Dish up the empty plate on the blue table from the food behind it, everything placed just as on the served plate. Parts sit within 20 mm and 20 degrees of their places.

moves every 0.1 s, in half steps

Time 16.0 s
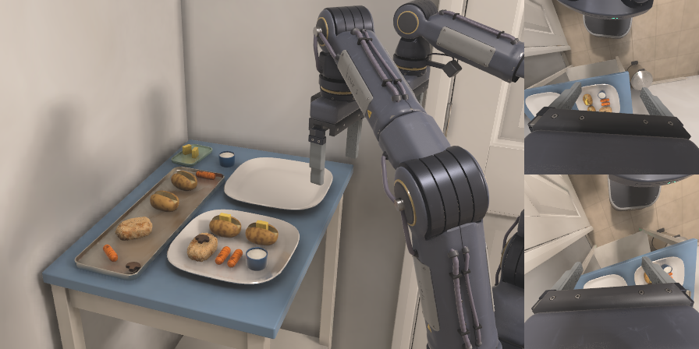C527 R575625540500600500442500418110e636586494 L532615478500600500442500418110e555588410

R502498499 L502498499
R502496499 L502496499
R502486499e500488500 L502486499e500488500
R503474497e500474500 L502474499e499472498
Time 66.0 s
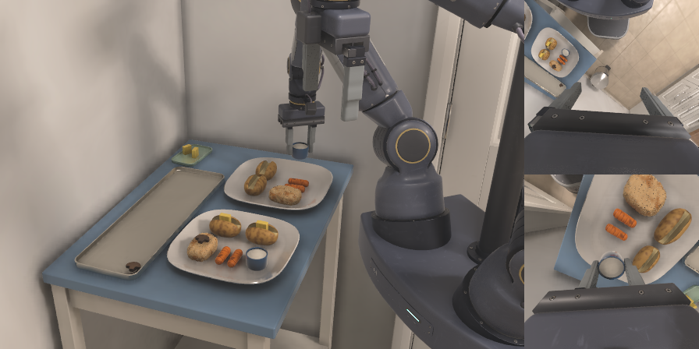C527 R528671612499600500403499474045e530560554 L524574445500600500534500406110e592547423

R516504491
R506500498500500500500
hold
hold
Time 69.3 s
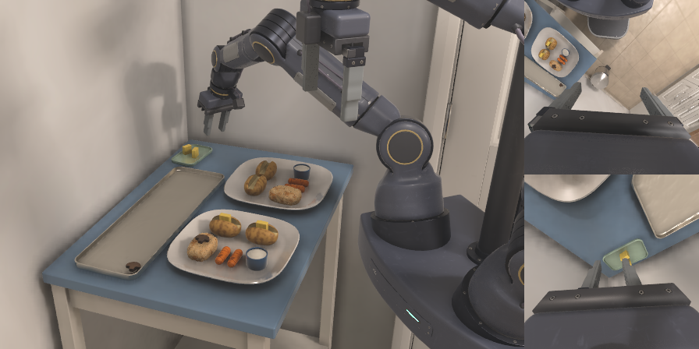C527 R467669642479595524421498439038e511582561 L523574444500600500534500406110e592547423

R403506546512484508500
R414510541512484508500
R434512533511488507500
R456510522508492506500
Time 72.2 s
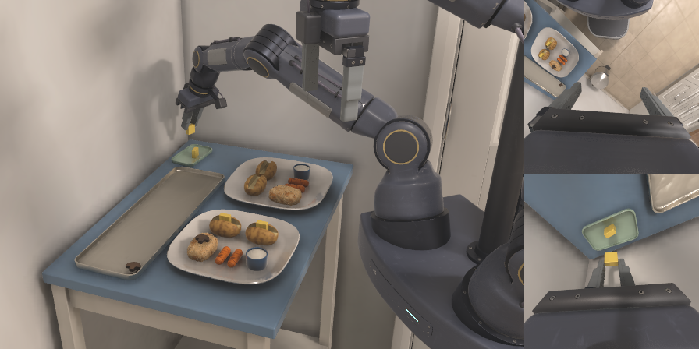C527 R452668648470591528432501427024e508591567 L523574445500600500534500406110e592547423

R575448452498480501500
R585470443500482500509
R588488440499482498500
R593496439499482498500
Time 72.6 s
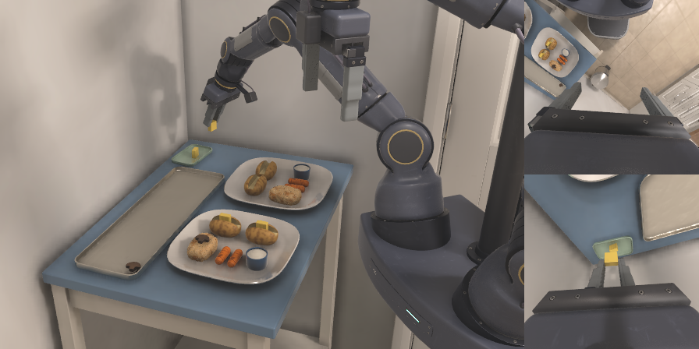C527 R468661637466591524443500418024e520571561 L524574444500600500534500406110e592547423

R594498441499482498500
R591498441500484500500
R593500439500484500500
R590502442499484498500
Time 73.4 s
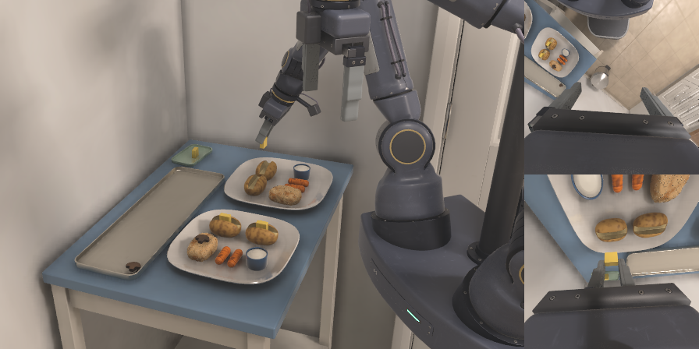C527 R504664614462591515463500407024e552552560 L524574444500600500534500406110e592547423

R524508485
R509504495500498500500
R502502499
hold
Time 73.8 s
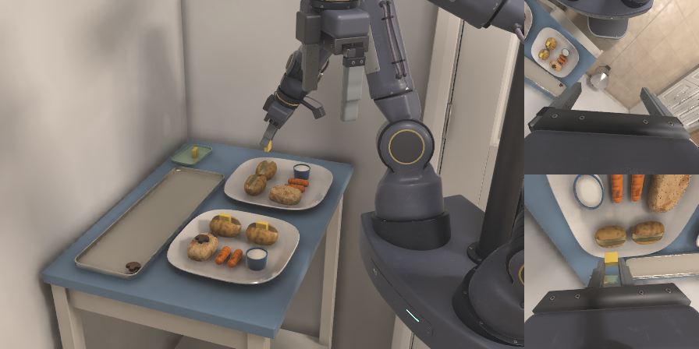C527 R505665613462591515465500406024e554552561 L523574445500600500534500406110e592547423

hold
hold
R502520499498498501500
R502540499498496501500
R503552500
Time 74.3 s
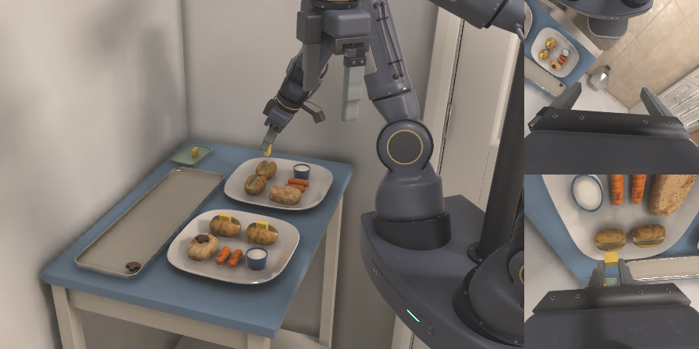C527 R505669613461591513466499406024e549554562 L524574444500600500534500406110e592547423

R502546499
R503534497e469518513
R503522497500500500515
R503510497
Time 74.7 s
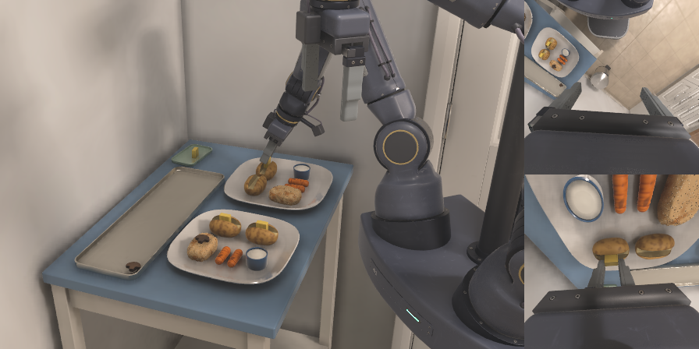C527 R505677613461591513467500406024e543558566 L523574445500600500534500406110e592547423

hold
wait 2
R502498499
hold
hold
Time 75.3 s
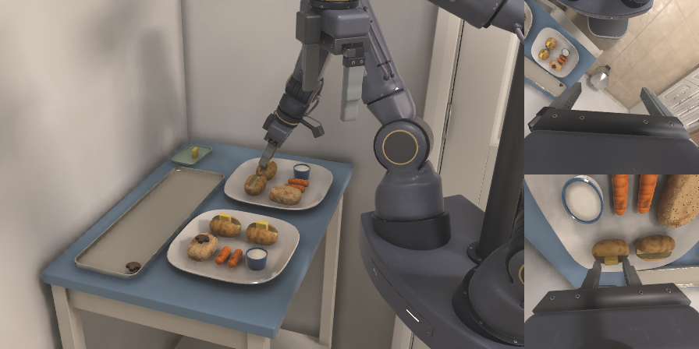C527 R505678613461591513467500406039e542558566 L523574445500600500534500406110e592547423

hold
R502476499
R495456504
R468450522500498497500
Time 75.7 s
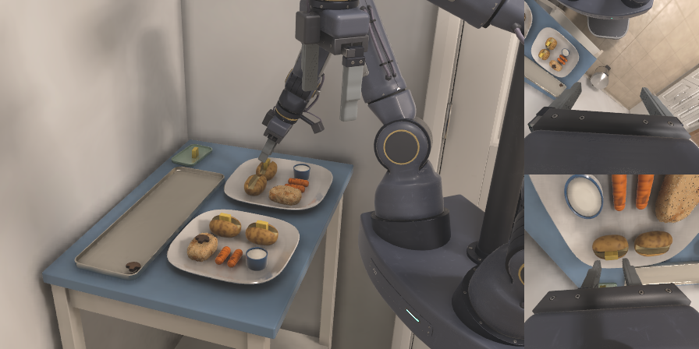C527 R505673613461591513467499406039e545556564 L523574445500600500534500406110e592547423

R439462539498496494500
R416476553498494491500
R412490557499496493500
R407496558498496494500
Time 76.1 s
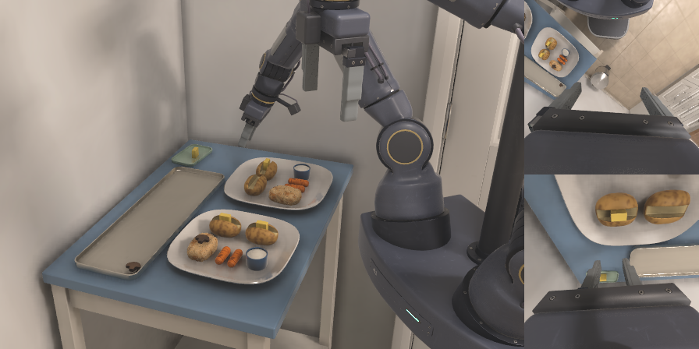C527 R489668623466593511470500405039e533562563 L523574445500600500534500406110e592547423

R409498557499496496500
R410500558499496496500
R409500559499496496500
R412506557499496496500
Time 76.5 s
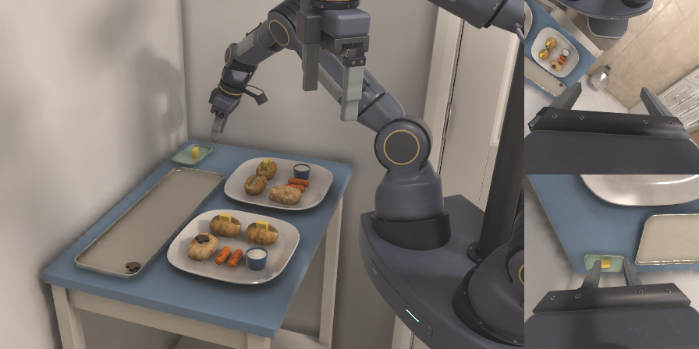C527 R469669636470595508473499404039e518577568 L523574444500600500534500406110e592547423

R418510552500496494500
R436512539500496497500
R457510526500496500500
R479506515500498500500
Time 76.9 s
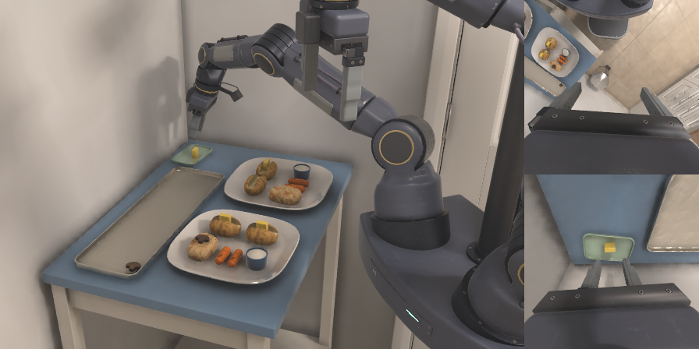C527 R455672644473596506476500403039e512594576 L523574445500600500534500406110e592547423

R494504505
hold
hold
hold
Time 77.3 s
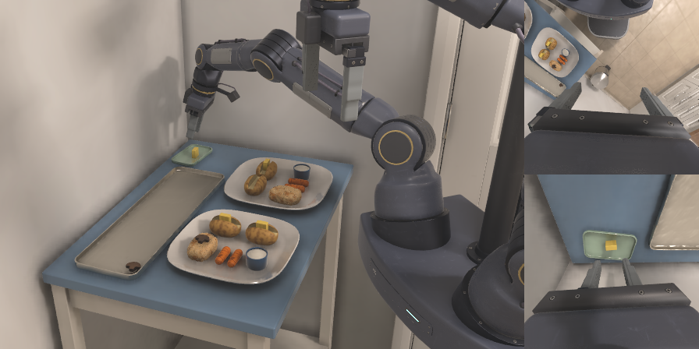C527 R454672645473596506476500403039e511596577 L523574444500600500534500406110e592547423

hold
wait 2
R503518497501502502500e490510495
R503540497501502502497
R502550496501502502500
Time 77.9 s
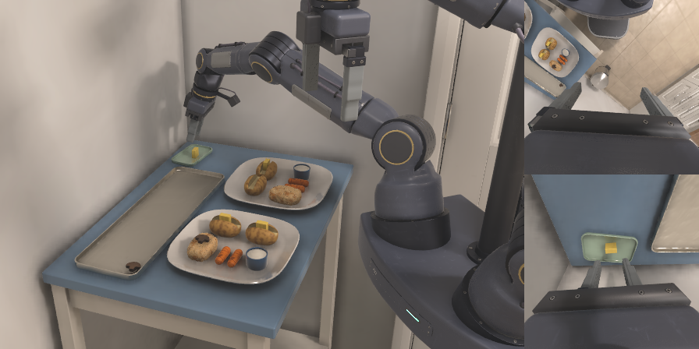C527 R454677645473596507475500403039e510598577 L523574444500600500534500406110e592547423

R503544500
R503532500
R502522499500500500497
R503512497
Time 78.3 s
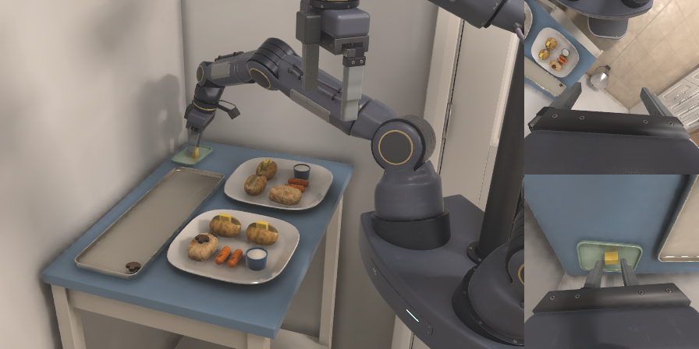C527 R454684645473596507474500403033e509601577 L523574445500600500534500406110e592547423

R503502497500500500497
hold
R502496499500500500497
hold
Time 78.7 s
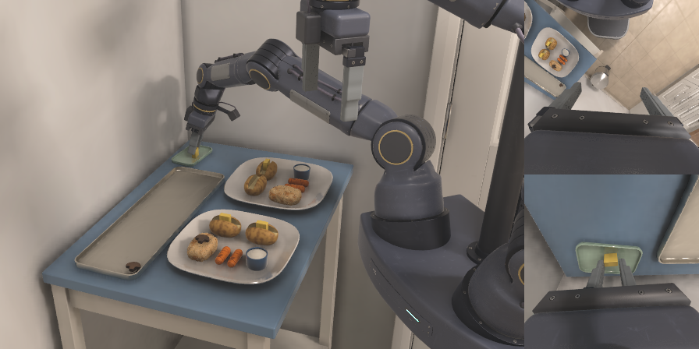C527 R454685644473596507474500403027e509601577 L523574444500600500534500406110e592547423

R503498500501500502497
hold
hold
R502476499
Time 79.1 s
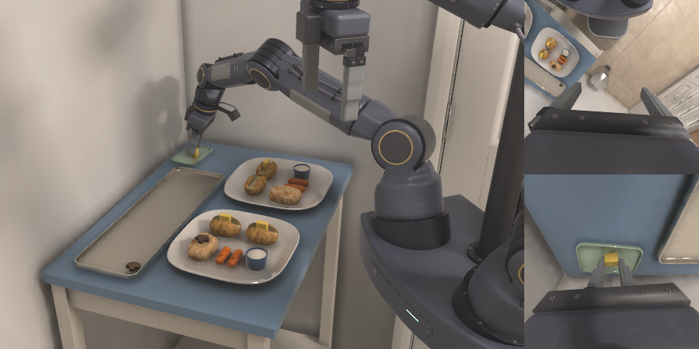C527 R454685645472596508474500403025e509601577 L523574444500600500534500406110e592547423

R503454497
R506428495500500500500
R514416486
R528414468500502500500
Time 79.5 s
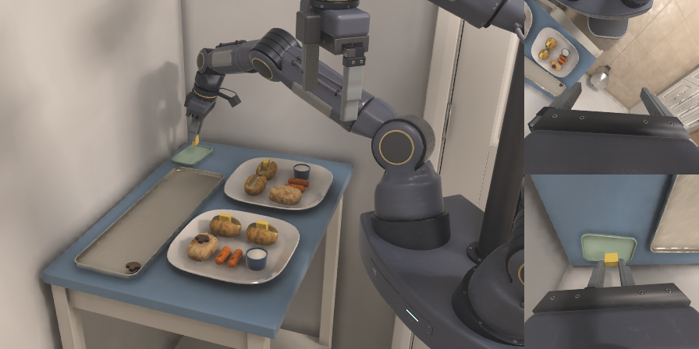C527 R455673644472596508474500403025e511593575 L523574445500600500534500406110e592547423

R542424448500504500500e521414445
R557446431499506498500
R566470423
R570488419499504498500
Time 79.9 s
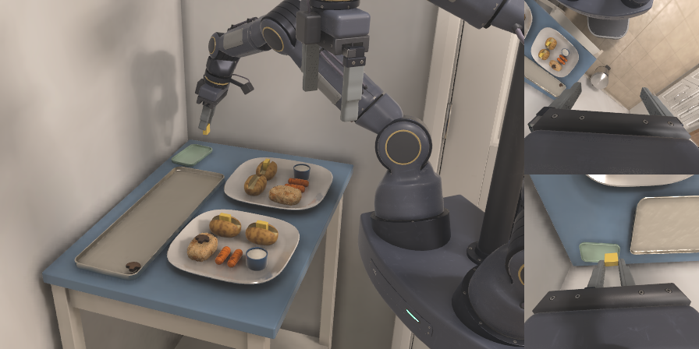C527 R464662633473596508471500404025e518575563 L523574444500600500534500406110e592547423

R570496419500504500500
R571498416500504500500
R573498417499504498500e560440457
R572498418499504498500
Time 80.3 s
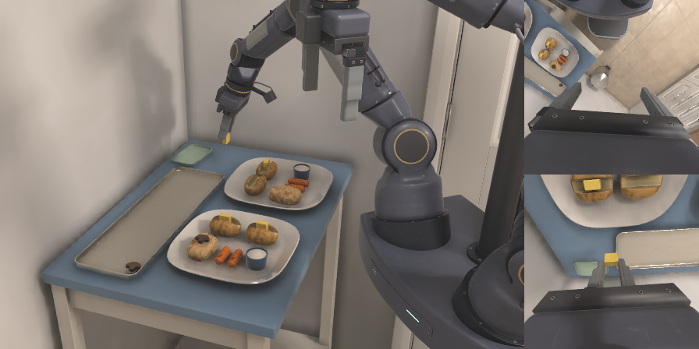C527 R480661614473596509468500405025e530560554 L524574444500600500534500406110e592547423

R569502418
R567508422499504498500
R563512428
R546512445
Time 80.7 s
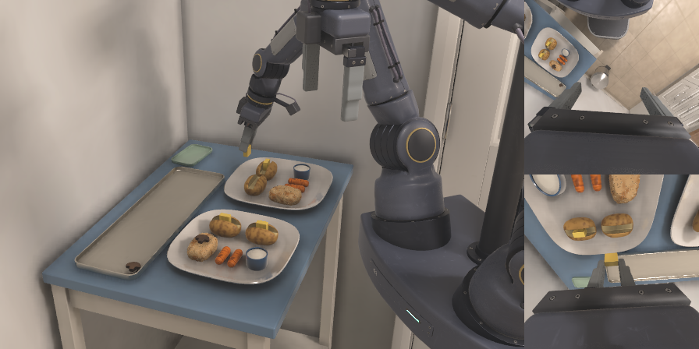C527 R494663598474596509466499406025e545551550 L524574444500600500534500406110e592547423

R533512461502502499500
R519508482
R508504494
hold
